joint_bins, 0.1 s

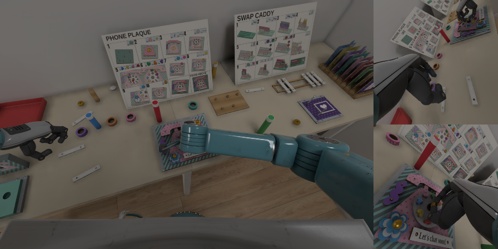R joints 50 15 -84 99 9 -84 81, 430 -1 816, 0 -1 -100, 100 4 0, 2, tips 18 34 106, 18 58 108, 7 45 63. L joints 73 101 -98 124 81 -26 -8, 341 392 924, 1 0 -100, -86 51 -1, 13, tips 18 -27 106, 17 -67 108, 6 -43 74. Torso joints 346. Base. Head 0 57. Camera 125 0 1389, 54 0 -84, 0 -100 0

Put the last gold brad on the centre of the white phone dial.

128 128 128 127 128 129 128 0 128 128 128 128 128 128 128 128 128 128 128 128 128 128 128 128 36 128 128 128 128 128 128 128 128 128 128 128 128 128 128 128
